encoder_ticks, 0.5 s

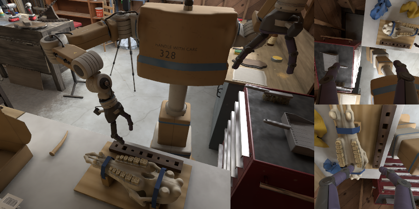R joints 79 46 -83 112 -71 -3 -16, 372 -188 250, 7 36 -93, -99 17 -1, 61, tips 0 -39 146, 0 38 146. L joints 159 15 -129 92 -81 64 -123, 341 227 576, 0 0 -100, 0 -100 0, 126, tips 0 75 146, 0 -74 147. Torso joints 698. Base. Camera 858 -9 806, -78 -9 -62, -15 99 3
2948,2566,1101,3322,1243,2018,1865,61,0,-39,146,0,38,146,3851,2221,576,3089,1125,2772,648,126,0,75,146,0,-74,147,698,0,0,2048

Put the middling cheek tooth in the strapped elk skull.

2960,2638,1109,3436,1232,2033,1914,60,0,-39,146,0,38,146,3850,2219,574,3087,1126,2772,646,126,0,75,146,0,-74,147,698,0,0,2048
